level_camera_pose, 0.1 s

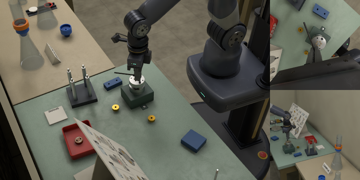R -6 874 919, 0 100 0, 23 0 97, 4. Base. Camera 1009, -1 72 70, 100 2 0
R498719480500600500523500597004 B500500500

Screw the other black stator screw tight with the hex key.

R498719480500600500543500590000
